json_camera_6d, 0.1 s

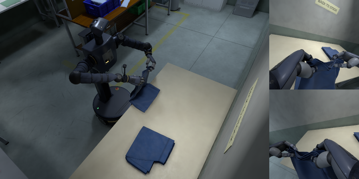R 57 -102 1494, 49 -19 85, 84 37 -40, 1, tips 14 44 122, 19 60 126, 3 58 125, -12 53 122, -27 55 109. L 115 -173 1549, -40 92 3, -83 -38 40, 0, tips 16 -44 122, 20 -60 126, 4 -58 125, -12 -53 122, -28 -54 109. Base. Camera 2147, -7 -63 -77
{"right": {"position": [0.057, -0.102, 1.494], "rotation": [0.241, -0.911, -0.335, 0.840, 0.368, -0.398], "gripper": 0.001, "thumb": [0.014, 0.044, 0.122], "index": [0.019, 0.060, 0.126], "middle": [0.003, 0.058, 0.125], "ring": [-0.012, 0.053, 0.122], "little": [-0.027, 0.055, 0.109]}, "left": {"position": [0.115, -0.173, 1.549], "rotation": [-0.378, -0.141, -0.915, -0.834, -0.377, 0.403], "gripper": 0.000, "thumb": [0.016, -0.044, 0.122], "index": [0.020, -0.060, 0.126], "middle": [0.004, -0.058, 0.125], "ring": [-0.012, -0.053, 0.122], "little": [-0.028, -0.054, 0.109]}, "base": [0.000, 0.000, 0.000]}

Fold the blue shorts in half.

{"right": {"position": [0.069, -0.091, 1.496], "rotation": [0.256, -0.903, -0.345, 0.842, 0.384, -0.379], "gripper": 0.001, "thumb": [0.019, 0.067, 0.109], "index": [0.020, 0.041, 0.118], "middle": [0.004, 0.050, 0.121], "ring": [-0.012, 0.052, 0.122], "little": [-0.027, 0.055, 0.109]}, "left": {"position": [0.128, -0.163, 1.551], "rotation": [-0.354, -0.126, -0.927, -0.845, -0.381, 0.375], "gripper": 0.000, "thumb": [0.019, -0.069, 0.109], "index": [0.020, -0.041, 0.118], "middle": [0.004, -0.049, 0.121], "ring": [-0.012, -0.053, 0.122], "little": [-0.028, -0.055, 0.109]}, "base": [0.000, 0.000, 0.000]}
